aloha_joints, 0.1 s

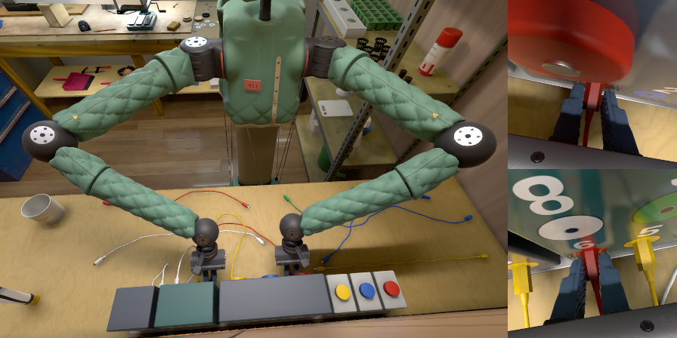R joints 91 48 -119 114 -141 56 -92, 788 -219 1022, 57 1 -82, 3 -100 1, 15. L joints 98 28 -127 111 -137 59 -74, 783 64 1022, 57 1 -82, 1 -100 0, 19. Torso joints 885. Base. Camera 928 -90 1909, -57 4 -82, 5 100 2
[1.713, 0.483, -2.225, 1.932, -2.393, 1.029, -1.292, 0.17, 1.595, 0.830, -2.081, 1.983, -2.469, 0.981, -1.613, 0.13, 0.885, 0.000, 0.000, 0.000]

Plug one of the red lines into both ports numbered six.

[1.713, 0.482, -2.225, 1.934, -2.391, 1.030, -1.292, 0.27, 1.594, 0.831, -2.081, 1.984, -2.467, 0.979, -1.613, 0.27, 0.885, 0.000, 0.000, 0.000]
